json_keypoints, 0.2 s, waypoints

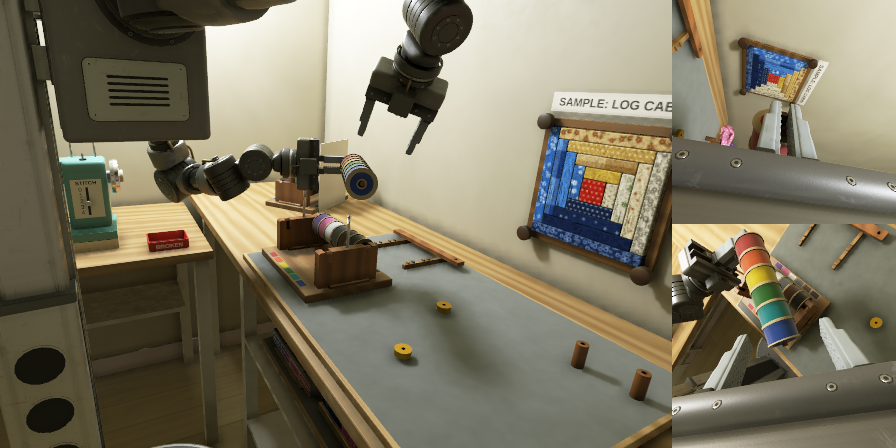R 417 -210 1134, 15 57 -81, 73 -61 -30, 76. L 485 -8 1047, 87 -49 0, 2 4 100, 9. Base. Camera -32 -771 1206, 51 80 -31, 85 -52 4
{"right": {"points": [399.9, -278.6, 1230.4, 382.1, -180.2, 1148.3, 452.6, -238.9, 1119.2]}, "left": {"points": [380.2, 50.9, 1046.6, 485.2, -7.2, 1061.0, 484.6, -8.3, 1032.4]}, "base": [0.0, 0.0, 0.000]}

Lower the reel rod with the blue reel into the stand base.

{"right": {"points": [396.6, -233.9, 1229.4, 372.8, -151.7, 1132.5, 446.5, -210.4, 1112.5]}, "left": {"points": [378.4, 52.3, 1038.0, 482.3, -7.8, 1048.7, 482.1, -8.3, 1028.3]}}
